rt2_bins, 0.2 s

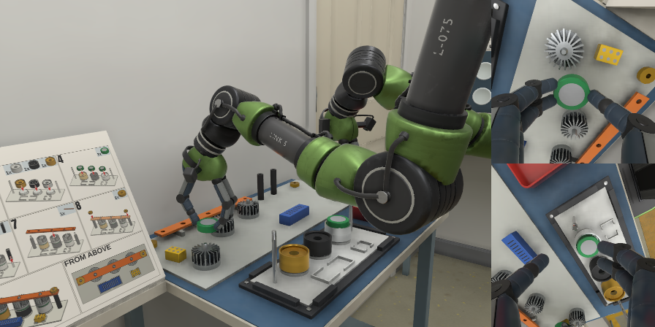R 403 -44 129, 0 0 -100, -91 41 0, 60, tips 0 -39 146, 12 38 147, -12 38 147. L 571 184 72, 1 0 -100, 93 36 1, 36, tips 0 26 145, 12 -27 147, -12 -27 146. Base. Camera 2 701 375, 64 -73 -24, -75 -66 -4

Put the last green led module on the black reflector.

0 143 99 126 128 128 128 132 128 128 128 128 128 128 128 128 128 94 121 132 127 129 121 212 128 128 128 128 128 128 128 128 128 128 128 128
